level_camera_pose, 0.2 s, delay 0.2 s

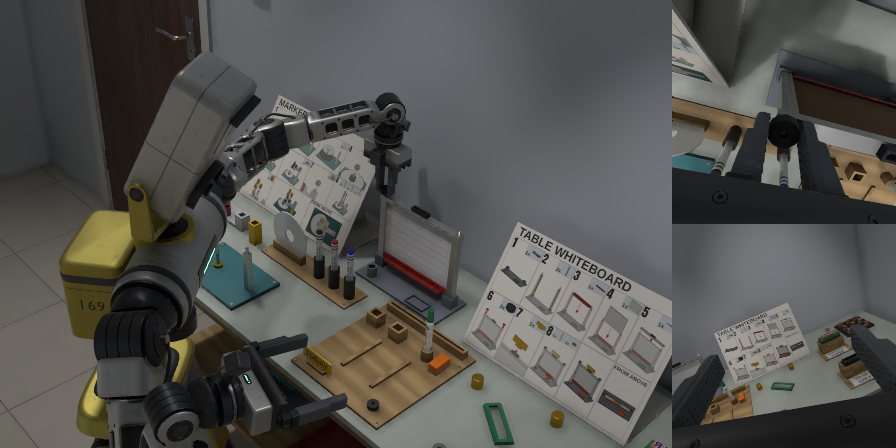R -8 830 890, 88 7 47, 46 10 -88, 110. L 142 1085 1807, 0 100 0, 72 0 -70, 25. Base. Camera 1310, 1 55 83, 100 -2 0
R498708473588507547546510412110 L536771702500600500572500430025 B500500500

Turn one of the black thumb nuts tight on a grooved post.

L535771702500600500492500400020
